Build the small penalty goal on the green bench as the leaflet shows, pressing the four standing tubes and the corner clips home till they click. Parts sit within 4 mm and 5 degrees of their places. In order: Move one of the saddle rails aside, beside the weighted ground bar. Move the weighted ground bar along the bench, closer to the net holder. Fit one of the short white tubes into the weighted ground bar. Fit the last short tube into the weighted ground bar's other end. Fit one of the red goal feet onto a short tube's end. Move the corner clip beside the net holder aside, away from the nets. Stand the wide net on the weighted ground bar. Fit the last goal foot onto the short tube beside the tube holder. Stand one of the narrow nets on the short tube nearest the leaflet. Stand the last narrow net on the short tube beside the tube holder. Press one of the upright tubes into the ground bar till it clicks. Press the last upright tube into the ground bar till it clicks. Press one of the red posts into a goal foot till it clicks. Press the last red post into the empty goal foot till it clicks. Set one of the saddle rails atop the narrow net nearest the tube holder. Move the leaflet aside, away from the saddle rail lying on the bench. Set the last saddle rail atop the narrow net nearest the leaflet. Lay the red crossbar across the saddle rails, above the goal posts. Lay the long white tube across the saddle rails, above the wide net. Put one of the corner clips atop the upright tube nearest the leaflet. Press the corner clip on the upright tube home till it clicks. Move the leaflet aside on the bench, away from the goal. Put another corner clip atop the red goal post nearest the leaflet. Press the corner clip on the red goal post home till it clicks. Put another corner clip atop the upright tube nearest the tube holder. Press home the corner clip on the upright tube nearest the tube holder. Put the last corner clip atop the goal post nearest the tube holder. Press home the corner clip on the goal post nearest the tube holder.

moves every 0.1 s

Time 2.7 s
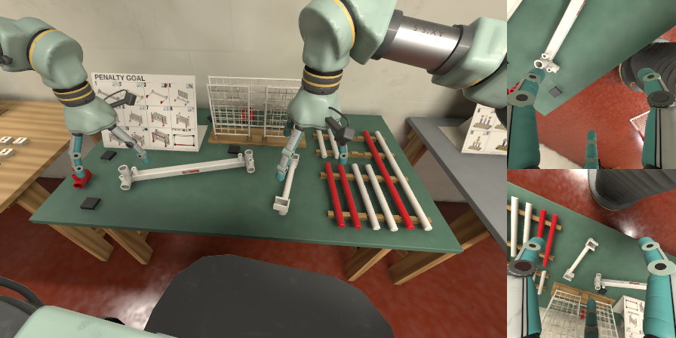C547 R528577333500600500402500520142t500418647i571541647m429541647e591529304 L415590347500600500598500480142t500582647i571459647m429459647e386503288 E512547

R501499499 L501498499
B501498504
B503493516
B506485532
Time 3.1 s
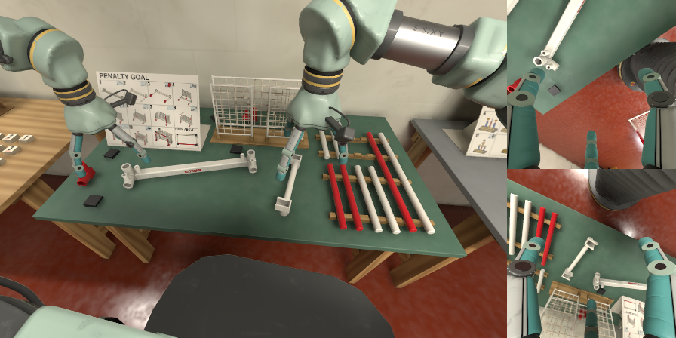C547 R529577334500600500402500520142t500418647i571541647m429541647e592529303 L415590347500600500598500480142t500582647i571459647m429459647e387503290 E512547

L502498498 B509478547
B511473559
B513469568
B515467573
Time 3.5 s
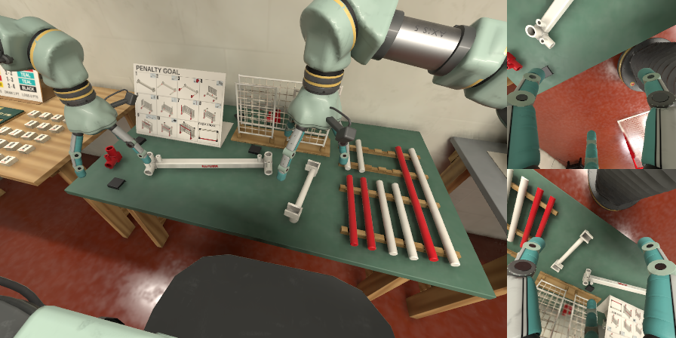C546 R529577334500600500402500520142t500418647i571541647m429541647e592529301 L415590347500600500598500480142t500582647i571459647m429459647e386503291 E512547

B515467574
B514468570
B513471562
B510476552
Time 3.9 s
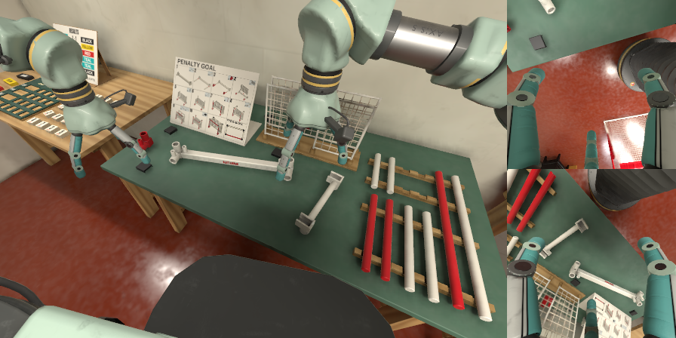C547 R528577334500600500402500520142t500418647i571541647m429541647e591529302 L414590347500600500598500480142t500582647i571459647m429459647e385503290 E512547

B507483538
B504490522
B502495510
B500494514
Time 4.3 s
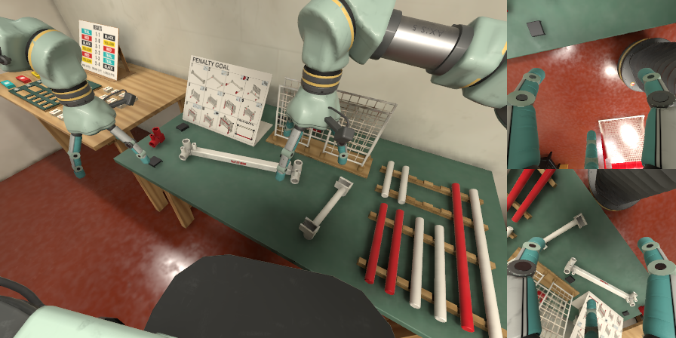C547 R528577333500600500402500520142t500418647i571541647m429541647e591529303 L414590347500600500598500480142t500582647i571459647m429459647e385503288 E512547

L500499499 B499487528
B498478544
B498471557
B499466566
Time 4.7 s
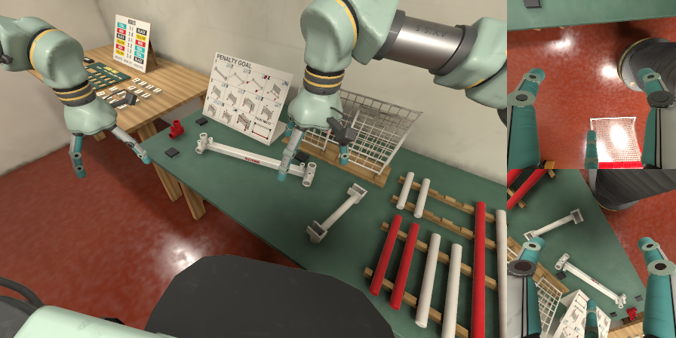C547 R529577333500600500402500520142t500418647i571541647m429541647e593529302 L415590346500600500598500480142t500582647i571459647m429459647e386503291 E512547

R502499498 B499463572
B499463573
B499465571
B500469564
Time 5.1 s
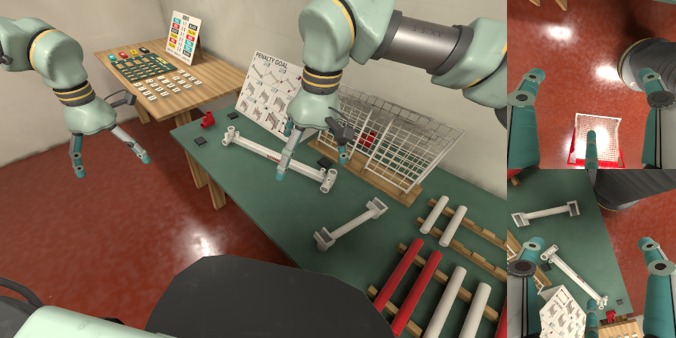C546 R528577334500600500402500520142t500418647i571541647m429541647e591529304 L414590347500600500598500480142t500582647i571459647m429459647e385503288 E512547

B500474553
B499480540
B499488524
hold
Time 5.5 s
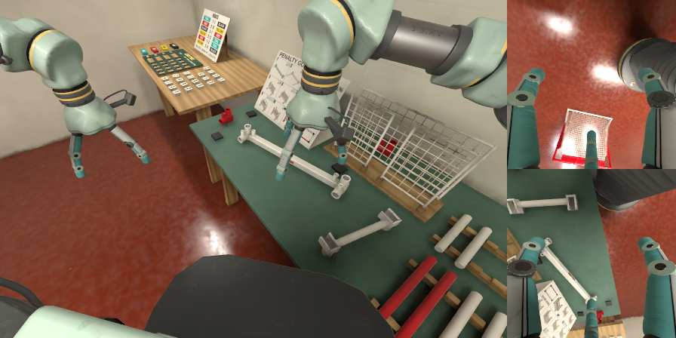C546 R528577334500600500402500520142t500418647i571541647m429541647e590529304 L414590347500600500598500480142t500582647i571459647m429459647e385503289 E512547

hold
hold
hold
hold
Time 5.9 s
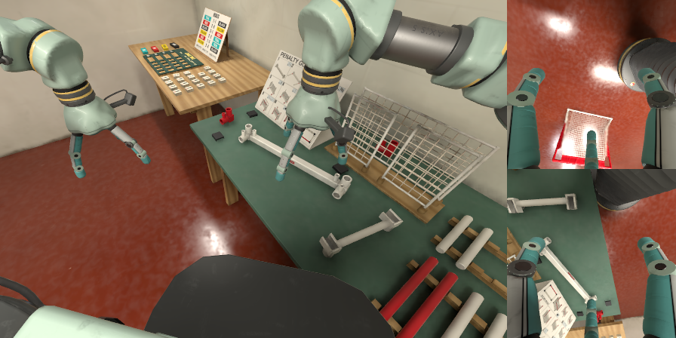C547 R528577333500600500402500520142t500418647i571541647m429541647e591529304 L415590347500600500598500480142t500582647i571459647m429459647e386503288 E512547

hold
hold
hold
hold
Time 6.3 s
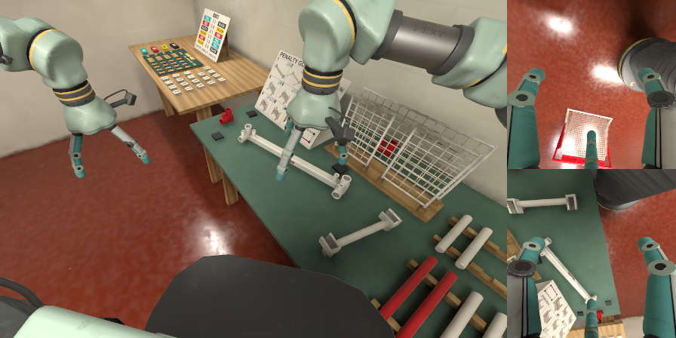C547 R528577334500600500402500520142t500418647i571541647m429541647e591529304 L415590347500600500598500480142t500582647i571459647m429459647e386503288 E512547

R514499497
R529498494500501500500
R550498491500502500500
R563498489500503500500
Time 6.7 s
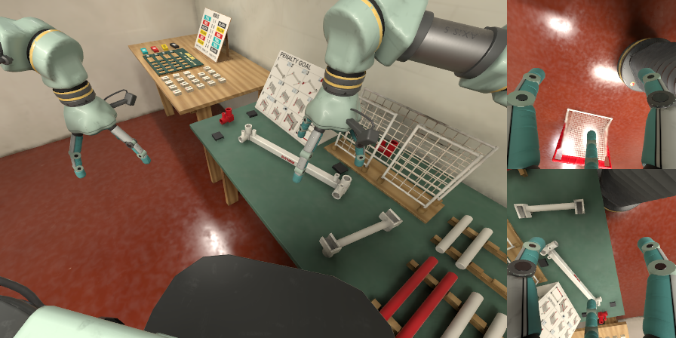C547 R539577332500600500402500522142t500418647i571541647m429541647e599529300 L415590347500600500598500480142t500582647i571459647m429459647e386503288 E512547

R572498488500503500500
R575497488500503500500
R575497488500503500500
R575498487500503500500
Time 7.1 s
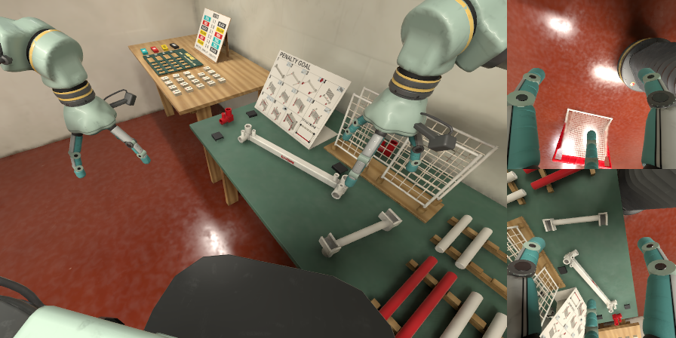C547 R562576329500600500403500525142t500418647i571541647m429541647e617529286 L414590347500600500598500480142t500582647i571459647m429459647e385503288 E512547

R576498487500503500500
R576497487500503499500
R576497488500503499500
R576498488500503499500
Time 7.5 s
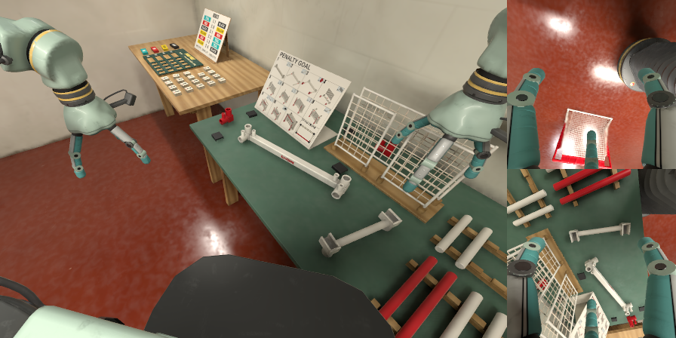C546 R592576324500600500404500528142t500418647i571541647m429541647e631530270 L414590347500600500598500480142t500582647i571459647m429459647e385503288 E512547

R576498488500503500500
R575498488500503500500
R574498488500503499500
R573498488500503499500
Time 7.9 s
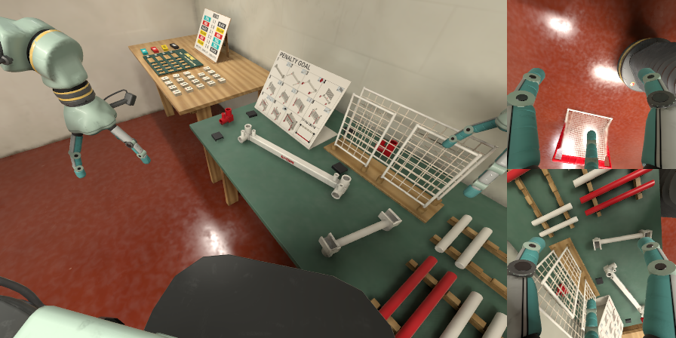C546 R618576321499600500405499532142t500418647i571541647m429541647e638531256 L414590347500600500598500480142t500582647i571459647m429459647e385503288 E512547

R572497488500503499500
R570497488500503499500
R569498489500503499500
R567498489
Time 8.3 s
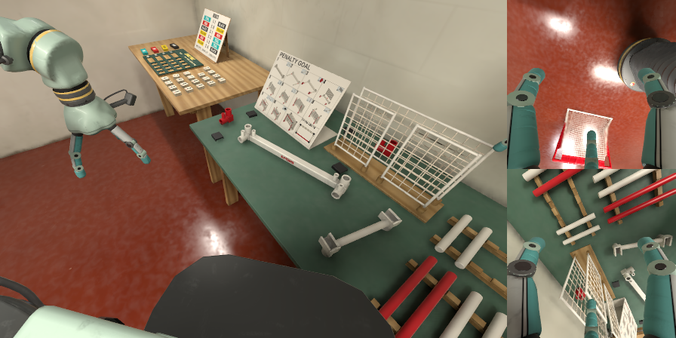C546 R643575317499600500406499535142t500418647i571541647m429541647e640532248 L414590347500600500598500480142t500582647i571459647m429459647e385503288 E512547

R567498489500503499500
R566497489
R565497490500503499500
R563497490
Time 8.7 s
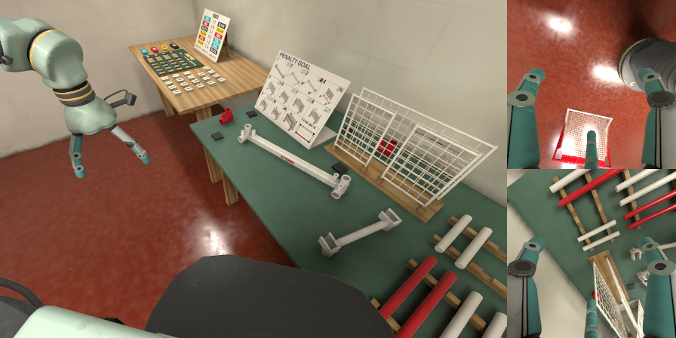C546 R667575313499600500408499538142t500418647i571541647m429541647e640531249 L414590347500600500598500480142t500582647i571459647m429459647e385503288 E512547

R554498491500502499500
R543498493
R526498496500501498500
hold
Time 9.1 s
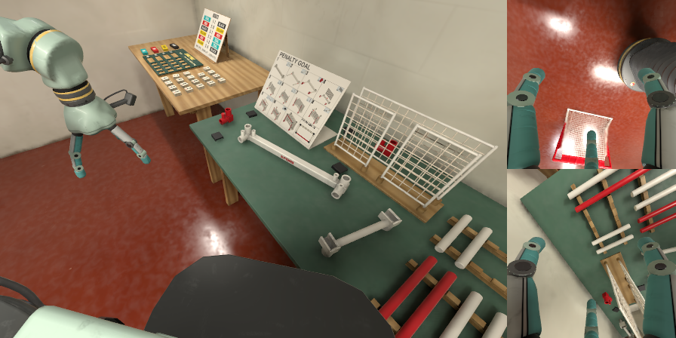C546 R681575311499600500408500540142t500418647i571541647m429541647e636530259 L414590347500600500598500480142t500582647i571459647m429459647e385503288 E512547

hold
hold
hold
hold
hold
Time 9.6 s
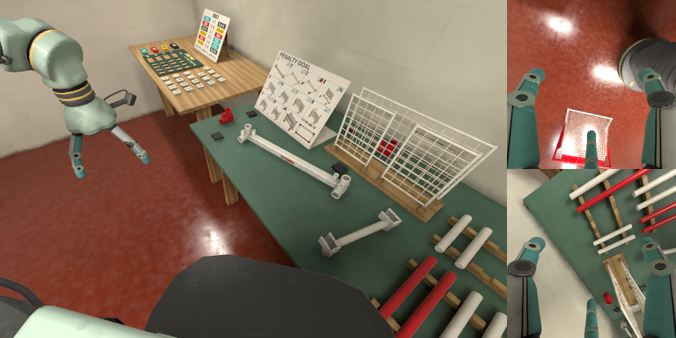C546 R682575311500600500408500540142t500418647i571541647m429541647e636530259 L414590347500600500598500480142t500582647i571459647m429459647e385503288 E512547

R497498499
R497497498
hold
hold
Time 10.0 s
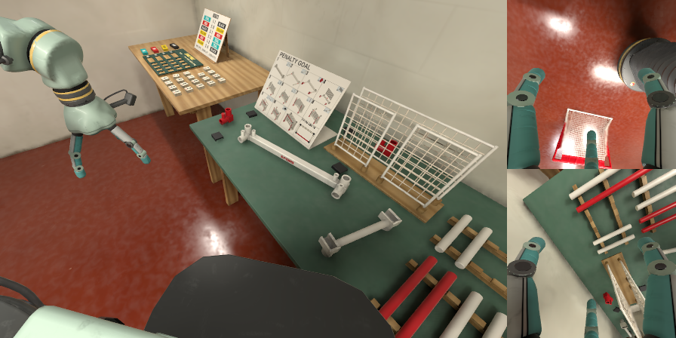C546 R681574311500600500408500540142t500418647i571541647m429541647e636529259 L414590347500600500598500480142t500582647i571459647m429459647e385503288 E512547

hold
hold
R498489499
R498479499
R498471499
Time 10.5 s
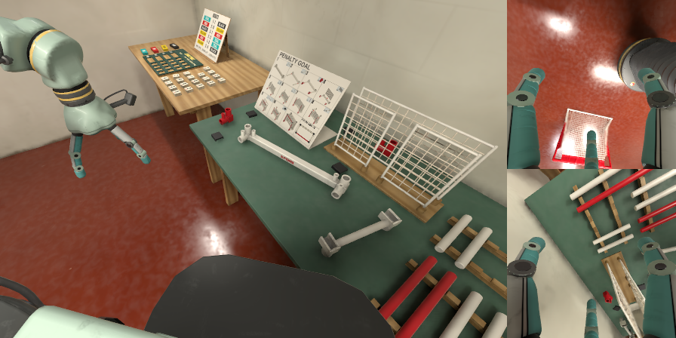C546 R681570311500600500408500540142t500418647i571541647m429541647e635528260 L414590347500600500598500480142t500582647i571459647m429459647e385503288 E512547

R498472499
R498480498
hold
hold
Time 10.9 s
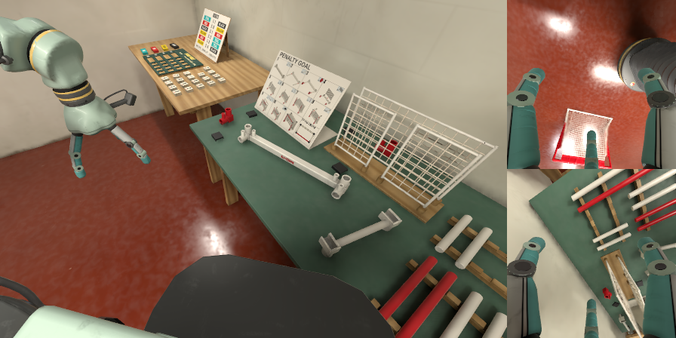C546 R681564311500600500408500540142t500418647i571541647m429541647e631524265 L414590347500600500598500480142t500582647i571459647m429459647e385503288 E512547

hold
hold
hold
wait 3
R498499498 B500500499
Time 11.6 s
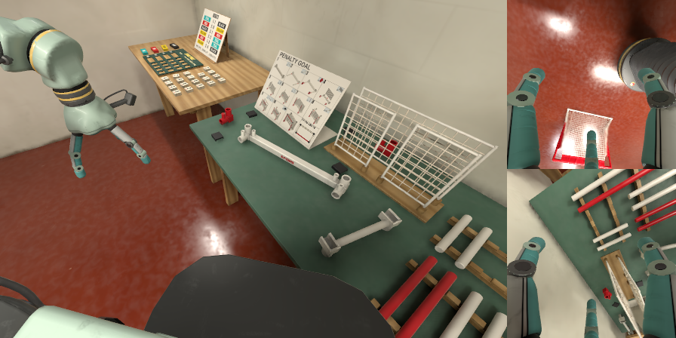C546 R681564311500600500408500540142t500418647i571541647m429541647e631524265 L414590347500600500598500480142t500582647i571459647m429459647e385503288 E512547

B502503491
B506509476
B511515459
B515520445
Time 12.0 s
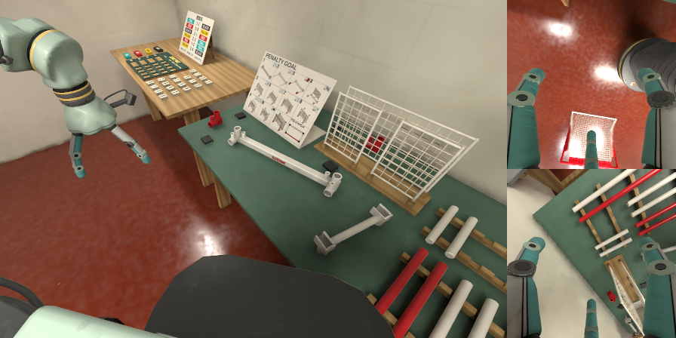C546 R681565311500600500408500540142t500418647i571541647m429541647e631524268 L414590347500600500598500480142t500582647i571459647m429459647e384503286 E512547

B518524435
B519526430
B519525430
B517523435
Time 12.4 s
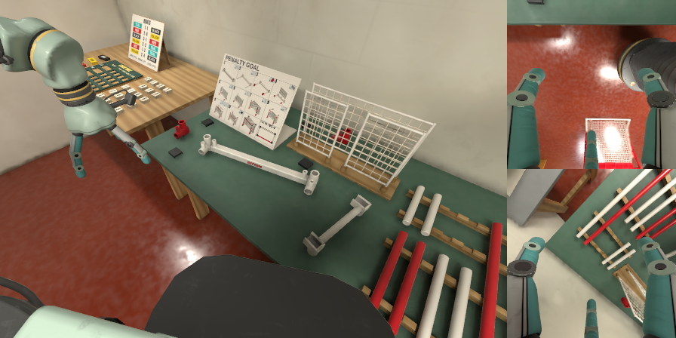C547 R681564311500600499408501540142t500418647i571541647m429541647e632524267 L415590347500600500598500480142t500582647i571459647m429459647e385503284 E512547

B515520444
B511515458
B507509475
B503504488
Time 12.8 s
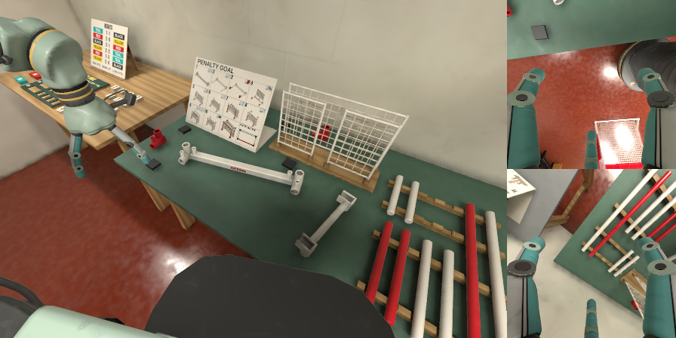C547 R682564311500600500408501540142t500418647i571541647m429541647e632524264 L414590347500600500598500480142t500582647i571459647m429459647e385503288 E512547

B501506486
B502512472
B505520455
B507525442
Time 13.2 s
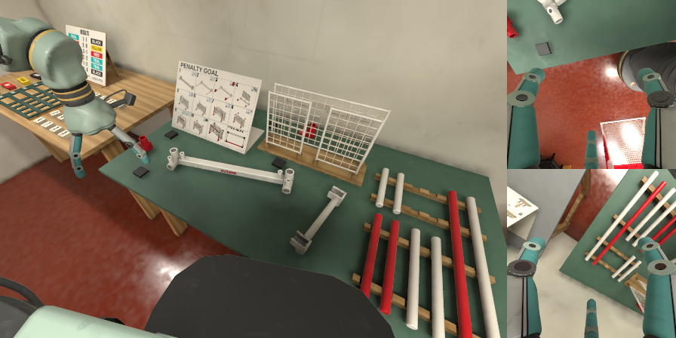C546 R681565311500600500408500540142t500418647i571541647m429541647e631524268 L414589347500600500598500480142t500582647i571459647m429459647e384503286 E512547

B508529434
B508531430
B508530431
B507527437
